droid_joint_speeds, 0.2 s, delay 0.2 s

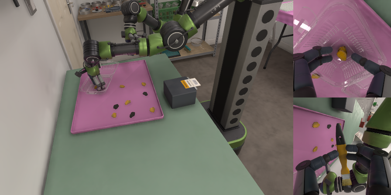R joints -16 19 110 19 -108 -70, 549 73 998, 8 89 -45, -25 45 86, 15, tips 0 -16 129, 12 16 130, -12 16 130. L joints -7 49 43 35 -73 116, 758 75 850, 0 0 -100, 39 -92 0, 41, tips 0 29 130, 12 -29 131, -12 -29 131. Torso joints 574. Base. Camera 663 900 1411, -14 -75 -64, -97 25 -7

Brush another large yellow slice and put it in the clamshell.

[0.00, 0.00, 0.00, 0.00, 0.00, 0.00, 1.00, 0.000, 0.000, 0.000, 0.000, 0.000, 0.000, 0.000, 0.000, 0.000, 0.02, -0.07, 0.47, -0.08, -0.30, 0.30, 0.67, 0.000, 0.000, 0.000, 0.000, 0.000, 0.000, 0.000, 0.000, 0.000, 0.000, 0.000, 0.000, 0.00]
